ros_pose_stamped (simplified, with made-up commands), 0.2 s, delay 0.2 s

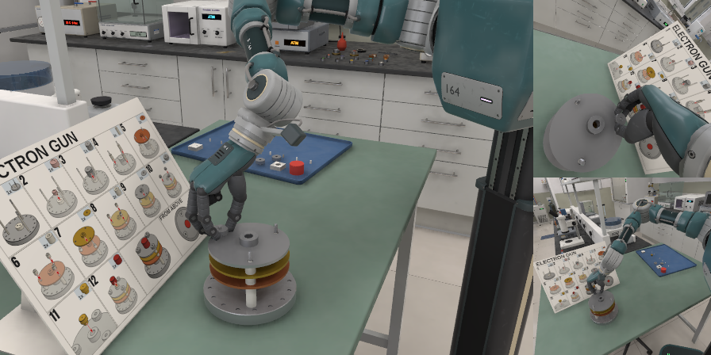R 561 -34 117, 0 1 -100, 100 0 0, 15, tips 12 31 124, 25 58 125, 7 62 125, -10 42 57, -22 42 51. Base. Camera 805 634 523, -40 -82 -41, -90 44 -1
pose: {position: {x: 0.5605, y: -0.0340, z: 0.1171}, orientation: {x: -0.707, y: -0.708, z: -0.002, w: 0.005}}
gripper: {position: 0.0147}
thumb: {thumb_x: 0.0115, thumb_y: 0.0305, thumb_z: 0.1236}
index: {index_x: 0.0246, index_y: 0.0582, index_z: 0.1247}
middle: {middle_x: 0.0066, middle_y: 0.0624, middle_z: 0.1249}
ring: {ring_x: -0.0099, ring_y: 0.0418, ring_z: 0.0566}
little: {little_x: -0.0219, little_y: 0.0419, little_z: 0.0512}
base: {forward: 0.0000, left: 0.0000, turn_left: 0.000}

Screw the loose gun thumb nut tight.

pose: {position: {x: 0.5608, y: -0.0344, z: 0.1168}, orientation: {x: -0.751, y: -0.660, z: -0.003, w: 0.007}}
gripper: {position: 0.0005}
thumb: {thumb_x: 0.0202, thumb_y: 0.0593, thumb_z: 0.1125}
index: {index_x: 0.0215, index_y: 0.0470, index_z: 0.1203}
middle: {middle_x: 0.0053, middle_y: 0.0470, middle_z: 0.1179}
ring: {ring_x: -0.0099, ring_y: 0.0425, ring_z: 0.0559}
little: {little_x: -0.0213, little_y: 0.0412, little_z: 0.0515}
